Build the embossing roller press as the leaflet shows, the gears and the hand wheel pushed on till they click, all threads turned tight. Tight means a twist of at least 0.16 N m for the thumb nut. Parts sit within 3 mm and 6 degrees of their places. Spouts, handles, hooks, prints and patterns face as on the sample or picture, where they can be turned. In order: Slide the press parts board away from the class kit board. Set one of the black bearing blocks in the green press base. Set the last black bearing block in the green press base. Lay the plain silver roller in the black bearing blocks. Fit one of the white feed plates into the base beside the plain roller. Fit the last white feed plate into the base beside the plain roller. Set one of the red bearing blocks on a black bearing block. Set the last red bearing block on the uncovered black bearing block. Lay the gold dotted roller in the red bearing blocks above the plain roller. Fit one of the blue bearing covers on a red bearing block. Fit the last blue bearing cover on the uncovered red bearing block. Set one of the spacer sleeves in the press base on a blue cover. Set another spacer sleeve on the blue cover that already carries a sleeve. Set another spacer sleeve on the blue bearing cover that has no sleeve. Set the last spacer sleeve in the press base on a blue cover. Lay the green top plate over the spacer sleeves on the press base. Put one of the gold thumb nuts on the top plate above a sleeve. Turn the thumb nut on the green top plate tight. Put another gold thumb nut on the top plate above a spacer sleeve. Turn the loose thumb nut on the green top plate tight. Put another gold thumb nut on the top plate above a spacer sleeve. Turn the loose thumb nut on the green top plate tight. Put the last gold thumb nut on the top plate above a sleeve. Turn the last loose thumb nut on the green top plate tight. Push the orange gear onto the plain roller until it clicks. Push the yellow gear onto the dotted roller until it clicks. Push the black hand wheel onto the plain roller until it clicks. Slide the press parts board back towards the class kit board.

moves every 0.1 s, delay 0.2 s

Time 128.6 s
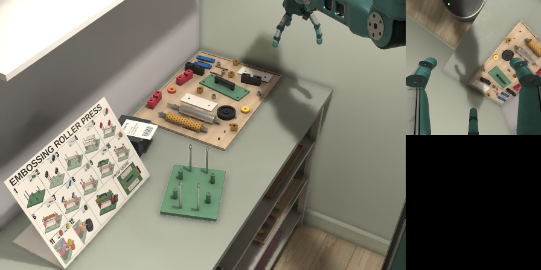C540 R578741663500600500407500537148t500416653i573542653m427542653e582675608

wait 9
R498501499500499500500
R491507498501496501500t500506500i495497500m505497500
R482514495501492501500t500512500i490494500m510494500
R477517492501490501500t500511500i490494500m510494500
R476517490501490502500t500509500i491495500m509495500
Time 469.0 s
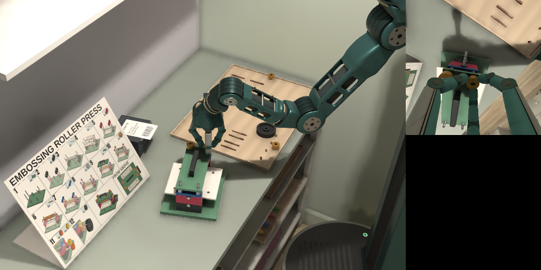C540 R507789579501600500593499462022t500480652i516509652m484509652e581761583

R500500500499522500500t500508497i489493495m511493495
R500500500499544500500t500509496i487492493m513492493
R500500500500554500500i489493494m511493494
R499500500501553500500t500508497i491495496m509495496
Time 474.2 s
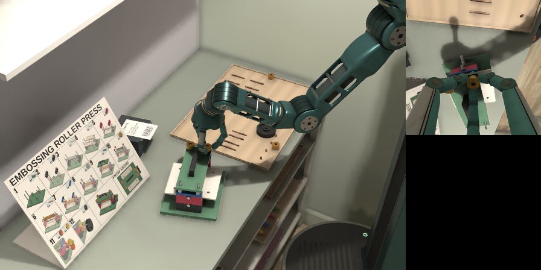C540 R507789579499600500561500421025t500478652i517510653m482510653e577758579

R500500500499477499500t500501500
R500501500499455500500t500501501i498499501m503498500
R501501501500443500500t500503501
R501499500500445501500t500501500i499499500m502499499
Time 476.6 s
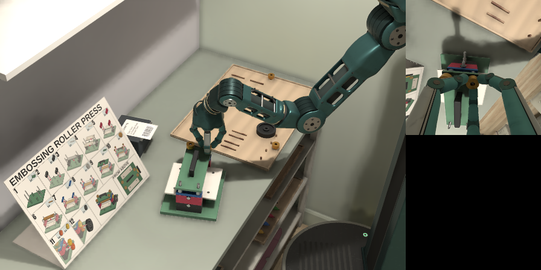C540 R507789579500600499577499437020t500480651i515509652m485509652e580760582

R500500501500481500500i501500500
R501500501499456500500t500501500i498499499m502499499
R501500501500444500500t500505499i492495497m508496497
R500500500500445500500t500510496i487492493m513492493
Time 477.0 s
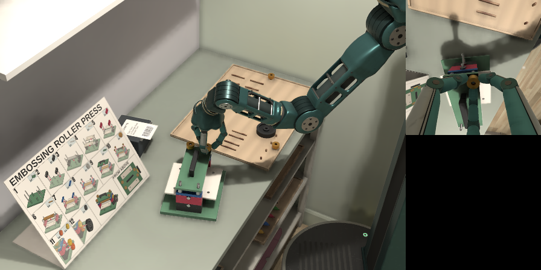C540 R507789579500600500577500436024t500479652i518510652m484510652e578759580

R499500500500465500500t500513495i485491492m517490491
R499500501500491501500t500513494
R499500500500521501500t500511495
R500500500500544500500
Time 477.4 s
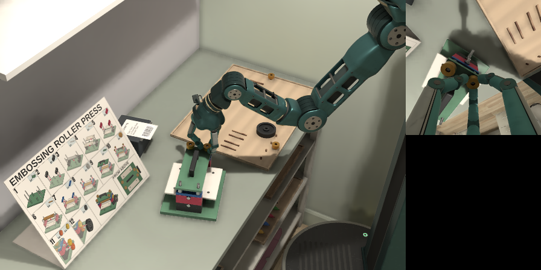C540 R507789579501600500600499490020t500481652i516509651m485509652e582762585

R500500500500555500500t500509496i488493494m513492493
R499500501500553500500t500508496i490494495m510494494
R499500501500535500500t500503499i497498499m504498499
R499500500500516500500t500499500i501500500m499500500
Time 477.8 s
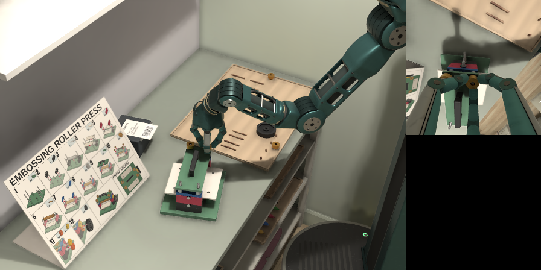C540 R507789579500600500577500436020t500480652i515509651m485509652e580760582

R500500501t500499500i501501500
Rt500498500i501501500m499501500
Rt500498500i501501500m499501500
R500500500m499500499
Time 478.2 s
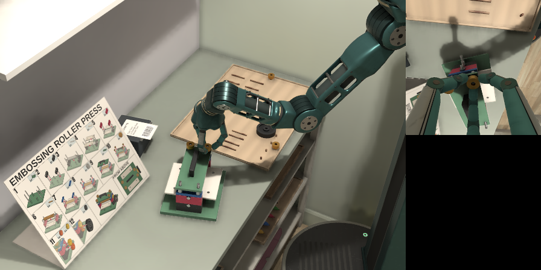C540 R507789579500600499560500420024t500479652i517510652m483510653e577758579

R500500500500496500500t500500499
R500500500500476500500t500501500
R500500500500455500500t500502500i498499500m502499500
R501500500500444500500t500503501m502499501
R500500500500445501500t500501500i500500501m500500501
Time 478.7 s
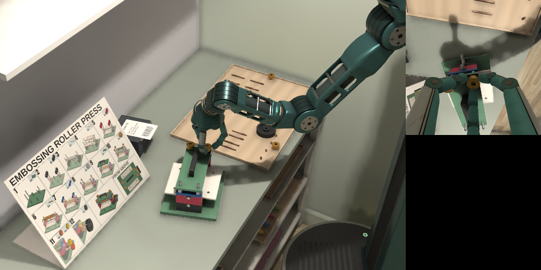C540 R507789579500600499565500424026t500478652i518511652m482510652e578759580

R500500501500465501500t500503499i495497498m504498498
R500500501500492500500t500508496i489493494m510494494
R500500500500522500500t500510495i486492492m513492492
R500499500500544500500t500507497i491495495m510494495
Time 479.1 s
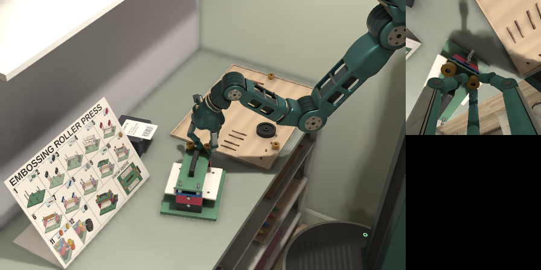C540 R507789579500600500600500491023t500480652i517510653m483510652e582762585

R500499499500554500500t500507497i490494495
R499499500500553500500t500506497i492496496m508495496
R499499500501536500500t500502499i497499499m502499499
R499499500501512500500t500499500i501500500m499500500
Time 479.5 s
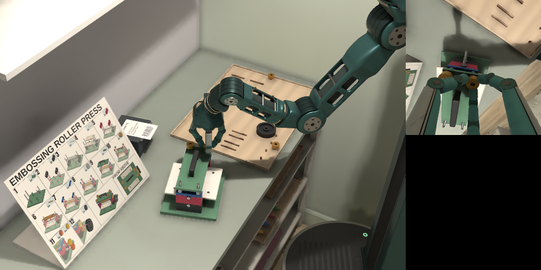C540 R507790579500600499588500453020t500480651i515509651m484509651e580760582

R500500500500480500500t500499500i501501500m499501500
R500500500499455500500i499499500m501500500
R501500501500444500500t500504499i493496497m506497498
R500500501500445500500t500509497i488493494m511493495
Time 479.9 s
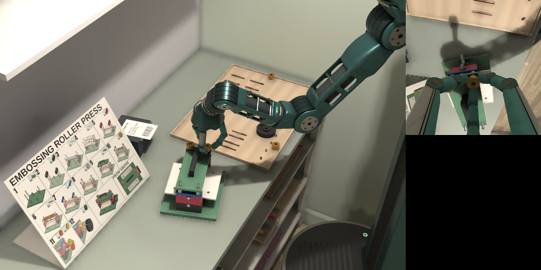C540 R507789579500600500571500429024t500479652i518510652m483510652e578759580

R499500501500466501500t500512495i484491492m515491492
R499500500500492501500
R500500500500522500500
R500500500500544500500
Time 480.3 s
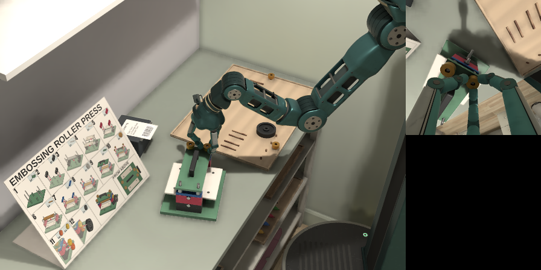C540 R507789579500600500600500491020t500481651i516509651m485509651e582762585

R499500500500554500500i486492492
R499500500500553500500t500508497i490494495m511494495
R499499500501535500500t500503499i497498498m504498498
R499500500501512500500t500499500i501500500m499500500
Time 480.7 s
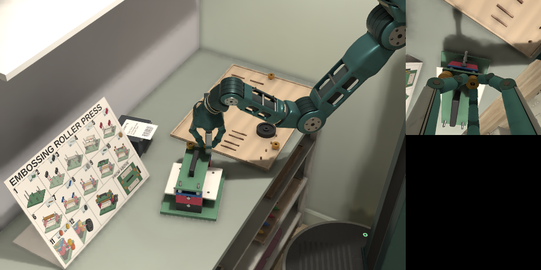C540 R507789579500600499583499444020t500480651i515509651m485509651e580760582

R500500501500481500500t500499500m499501500
R501500501500456500500t500501500i498499499m501499500
R501500501500444500500t500506498i491495496m508496497
R500500500500445500500t500511496i486492493m514492493
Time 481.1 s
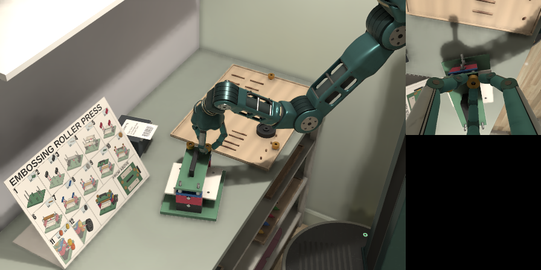C540 R507789579500600499571500429024t500479652i518510652m484509652e578759580

R499500500500466500500t500512494i485491492m516491491
R499500501500492501500m514492492
R499500500500522500500t500511495
R500500500500543500500
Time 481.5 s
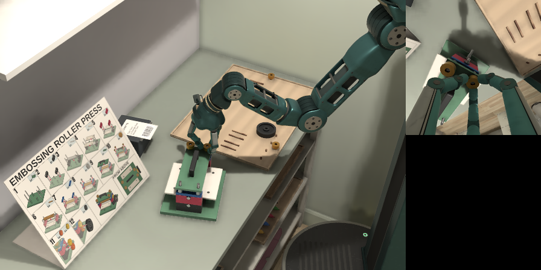C540 R507789579501600500599499488020t500480652i516509651m485509651e582762585

R500500500500554500500
R499500501500553500500t500509497i489494495m511494495
R499499501501536500500t500503499i497498499m504498499
R499500500501516500500t500499500i501500500m500500499
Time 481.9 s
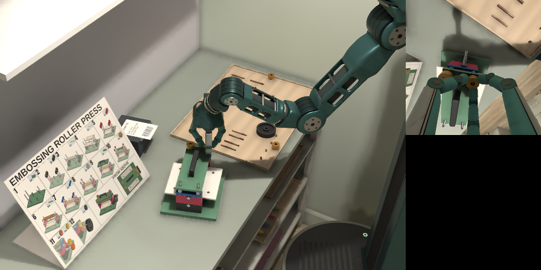C540 R507789579500600499583499444020t500480651i515509651m485509651e580760582

R500500501t500499500i501501500m499500500
Rt500498499i501501499m499501499
R500500500500500500500
Rt500499500
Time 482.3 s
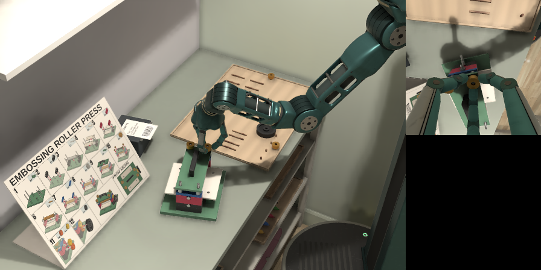C540 R507789579500600500561500421024t500479652i517510652m483510652e577757579

R500500500500496500500t500501500
R500500500500476500500
R501501500500455500500t500501500
R501501501500444500500
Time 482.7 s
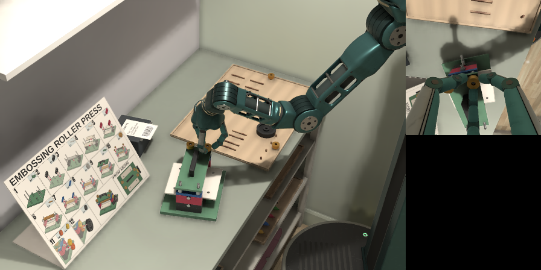C540 R507789579500600500565500424025t500478651i518510651m483510651e577758579

R500500501500445500500t500500501i500500501m500500501
R499499501500465501500t500498501i498499501m502499501
R499499500499486501500
Ri497498500m499500500
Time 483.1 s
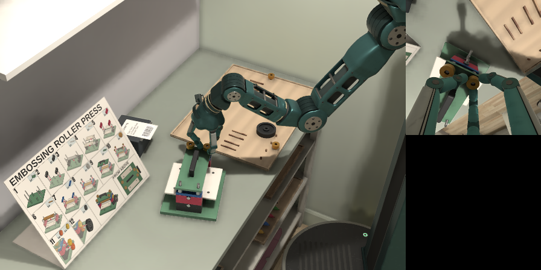C540 R507790579501600500598499481025t500478652i518510651m482510651e582762585

Rt500503499i496498498m504498498
Rt500512495i486492492m514492492
Rt500519491i477487486m523487486
R500500500t500519491i475486484m525485484
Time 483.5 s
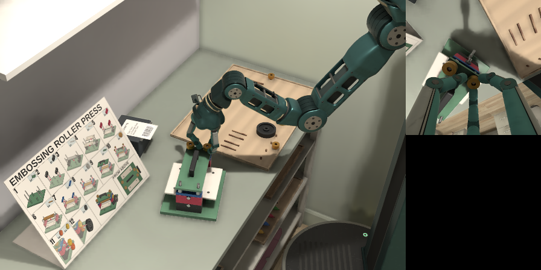C540 R507789579500600499600500493024t500479652i517510652m483510652e582762586

Rt500511495i482490490m518490490
Ri483490490
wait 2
R500500500500510500500
R500500500500519500500
R500500500501523500500t500512494i482490489m519490489
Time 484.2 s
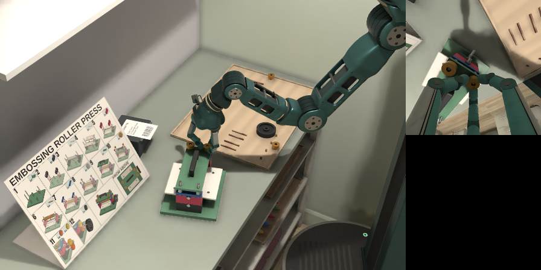C540 R507789579500600499600500493019t500482651i516509651m485509651e583763586

R500500500501523500500t500514493i479488487m521488487
R500500500500518500500t500516492i477487485m524487485
R500500500500512500500t500517491i476487484m525486484
R500500500500509499500m524486484
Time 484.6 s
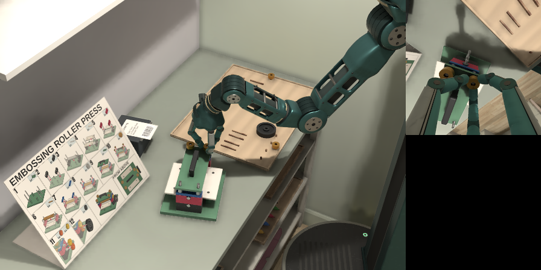C540 R507790579500600500595500469019t500482651i516509651m485509651e582762583

R499500501500508499500
R499500502500508500500t500519490m522488485
R499500502500509500500
R499500502500509500500
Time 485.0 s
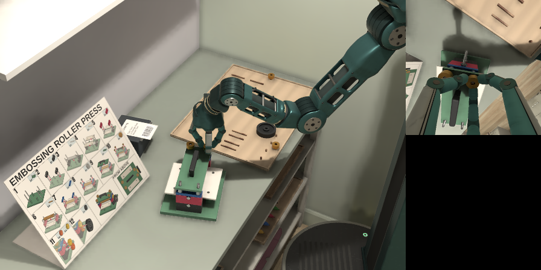C540 R507790579500600500588500452019t500480651i515509651m486508651e580761582

R500500501500509500500
R500500501500508500500
R500500501500508500500
R500500501500508500500
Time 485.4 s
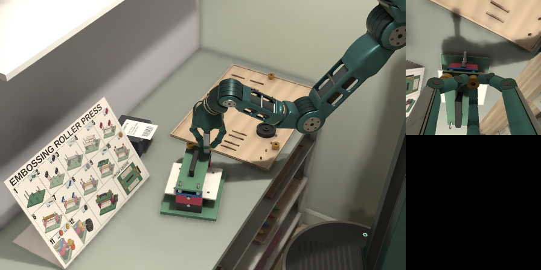C540 R507790579500600499581500442019t500481651i515509651m486508651e580760581

R500500501500509500500
R500500501500515500500
R500500501501519500500
R499500501501514500500
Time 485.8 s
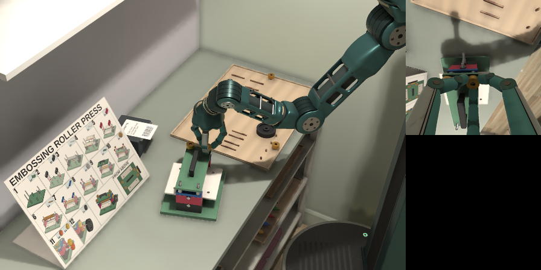C540 R507790579500600499574500433019t500481651i515509651m486508651e579759581

hold
hold
R500500501500500500500
hold
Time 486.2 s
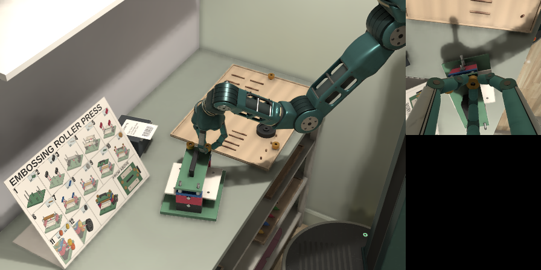C540 R507790579499600500561500421019t500481651i515509651m485508651e577758579

R500500500500500500500
Rt500518491i477486485m524487484
hold
hold
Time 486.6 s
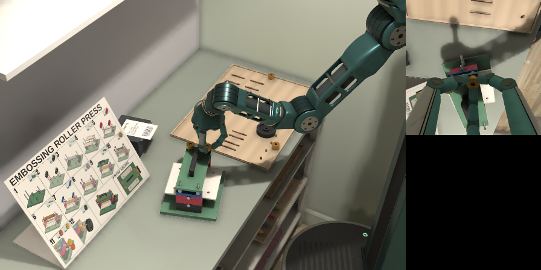C540 R507790579499600500562501422019t500481651i515509651m485508651e577758579

hold
hold
Rt500513494i484490491m517490490
Rt500504499i495497498m505497498
Rt500499500i501500500m499500500
Rt500499500
Rt500499499i501500499m499500499
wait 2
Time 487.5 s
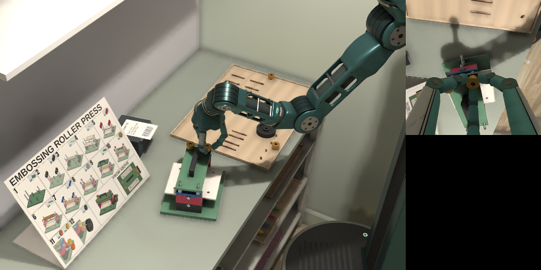C540 R507789579499600500562501422022t500479651i517510652m484509652e577758579

hold
hold
hold
Rm501499500
Ri499499500
hold
Rt500501500
hold
hold
hold
hold
hold
hold
Rm502499500
hold
Ri498499500
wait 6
Ri499499499m502499499
hold
hold
hold
hold
Rm501499498
Rt500501499
hold
hold
Rt500502500i499499499
Rm502499500
hold
Rt500502499
hold
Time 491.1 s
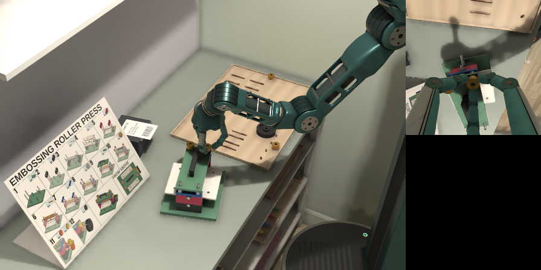C540 R507790579499600500562500421023t500479651i517510651m483510651e577758579

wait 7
Rm502499500
R500493501t500500499i500500499m501500500
R500479501
R497474513500503500500t500500499i501500500m500500499
R494482533500508500500t500498501i503501501m497502500
R493493550500513500500t500497502i504502502m495503501
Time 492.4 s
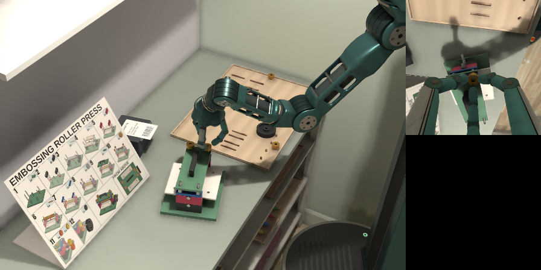C540 R507786579499600500562501421023t500479650i517510650m484510651e576757579

R493499558500515500500t500497502
R496503560501515500500t500497502m497502501
R499505560501514500500t500498501i502501501
R503506559501514500500
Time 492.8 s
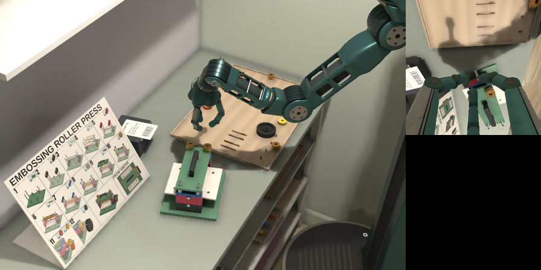C540 R503782600499600500546500411030t500476652i520512652m480512652e571754587

R506506559501515500500
R509507559501515500500
R512508558500514500500
R515508558500514500500
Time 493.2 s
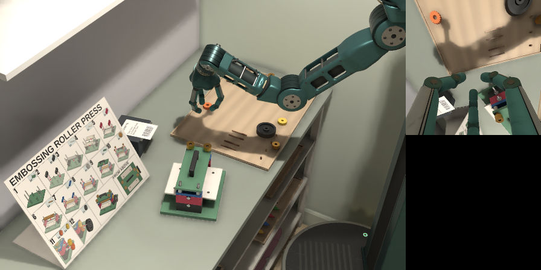C540 R505784625500600501526501404033t500475652i522512652m479512652e570752598

R518508557501514500500
R521508555501514500500
R524509553501513500500
R527509552500513500500
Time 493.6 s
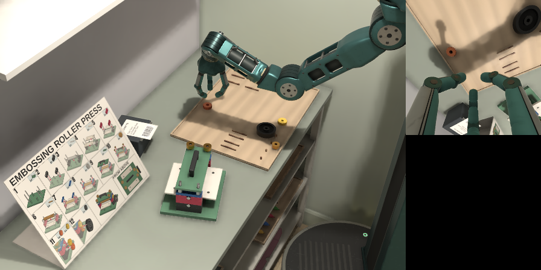C540 R511788650500600501506501400033t500475652i522512652m479512652e571751610

R529509552500514500500
R532509550500514500500
R534510548501514500500
R537510546501513500500
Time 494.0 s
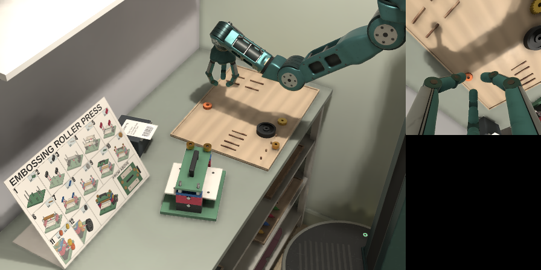C540 R520791669500600500489500401033t500475652i522513652m479512652e574750621

R539510545501513500500
R541510542500513500500
R543510540500514500500
R545510537500513500500
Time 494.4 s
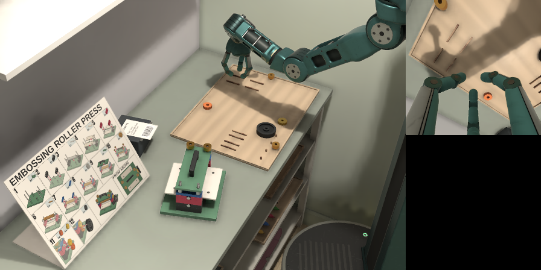C540 R537796692500600501467501405033t500475652i522513652m479512652e580749631

R546511535500513500500
R544510531500512500500
R540508525500511500500
R534507519501509500500
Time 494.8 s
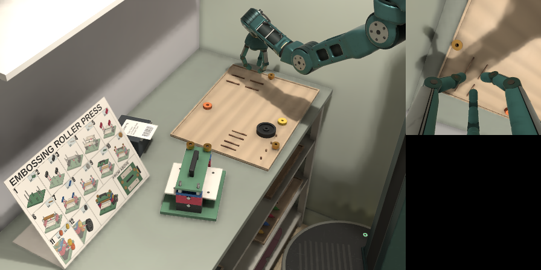C540 R556800707500600499450500413033t500475652i522513652m479512652e587748640

R528506515501507500500
R518504509500505500500
R508501504
hold
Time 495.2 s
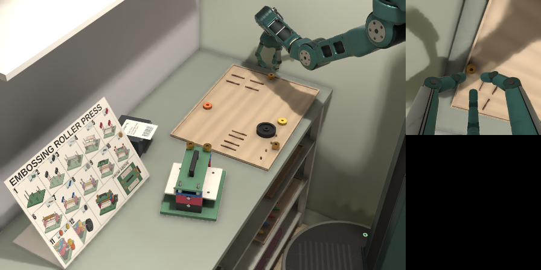C540 R569803716500600500440500420033t500475652i522513652m479512652e594747645

hold
hold
hold
R500513500
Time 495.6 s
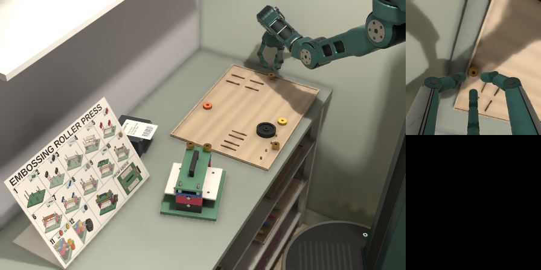C540 R570803716500600500439499421033t500475652i522513652m479512652e595747646

R500527500
R500531500
R499526500
R500515499
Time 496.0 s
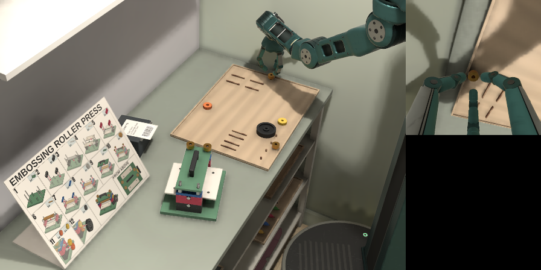C540 R570809716500600499439499421033t500475652i522513652m479512652e594747647

R500505499
R500500500
Rt500503500i498499500m502499500
Rt500505500i496497500m504498500
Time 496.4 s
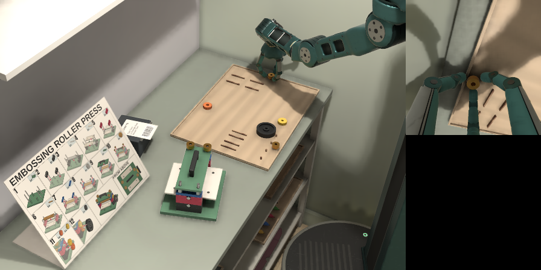C540 R570816716500600500439499421033t500475652i522513652m479512652e594746647

Rt500505500
Rt500505500i495497500m504498500
Rt500505500i495497500m504498500
Rt500501499i498499499m501499499
